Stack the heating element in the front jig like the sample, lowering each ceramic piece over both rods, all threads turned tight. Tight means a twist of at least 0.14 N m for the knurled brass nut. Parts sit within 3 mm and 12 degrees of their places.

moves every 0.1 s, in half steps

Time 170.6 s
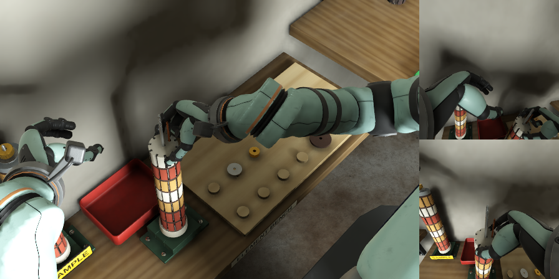C552 R478670380441577476462500593026t512513605i512564605m505538553e568676400 L455641361551557564578500437040t513487604i518435605m504434605e462667264

Re505540430
hold
hold
hold
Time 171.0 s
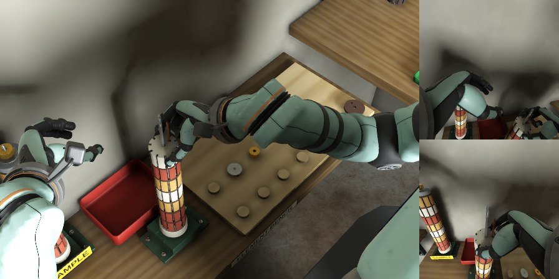C552 R478670380441577476463500593026t511513605i512564605m505538553e568681391 L455641361551557564578500437040t513487604i518435605m504434605e462667264

hold
Rt502517497i502484497
R504498501t501508499i501492499
R504500501t500499500i500501500
Re499496510
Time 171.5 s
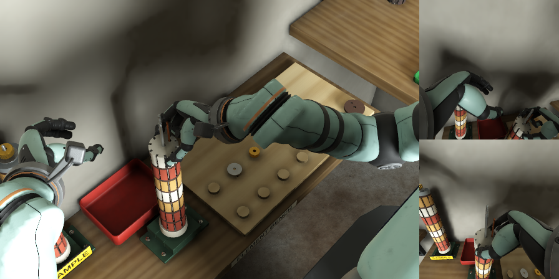C552 R478670380441577476463500593027t512512605i512565605m505538553e569682391 L455641361551557564578500437040t513487604i518435605m504434605e462667264

R506496501t500499500i500501500
R521496507t500498500i500502500
R542498516t500497500i500503500
R563504528500494500500t500496500i500505500m500499504e559514526
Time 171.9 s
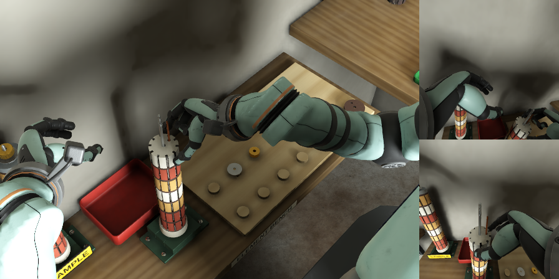C552 R483670382441577476463500593031t512509605i512567605m505538553e572683393 L455641361551557564578500437040t513487604i518435605m504434605e462667264

R576514540500488500500t500498500m500498506e584508549
R574532550500480500500m500499507e610496569
R569546557500472500500t501500500i501501500m500500505
R567550557500466500500m500501504
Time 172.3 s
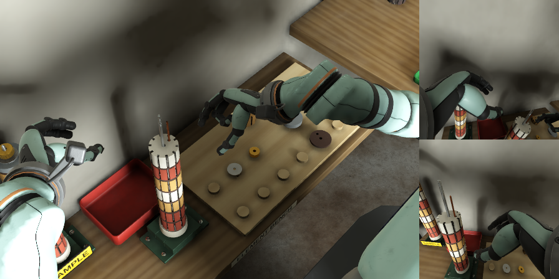C552 R497676390444577470452499588034t512507605i512571605m505536559e596682406 L455641361551557564578500437040t513487604i518435605m504434605e462667264

R567550557500466500500
R565548557498466500500
R564548555498466500500
R566550555500466500500
